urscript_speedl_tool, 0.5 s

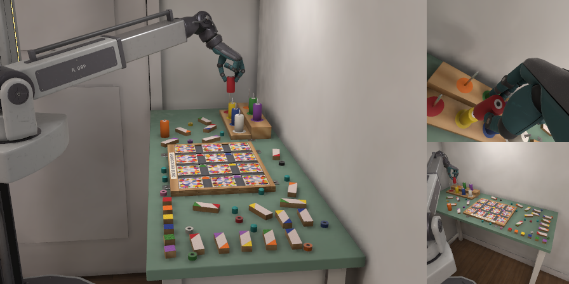R 67 387 1787, 0 100 -1, 100 0 -5, 25, tips 15 26 122, 24 65 123, 7 67 122, -8 29 66, -17 31 59. Base. Camera 557, 0 34 94, 100 0 0

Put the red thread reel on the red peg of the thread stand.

speedl(in_tool([0.139, -0.013, 0.024, 0.00, 0.01, -0.06]), a=5)
rq_move(227)
set_thumb([0.000, 0.000, -0.001])
set_index([0.000, 0.002, 0.001])
set_middle([0.000, 0.002, 0.001])
set_ring([0.000, 0.002, 0.011])
set_little([-0.002, 0.001, 0.008])
set_base([0.000, 0.000, 0.000])
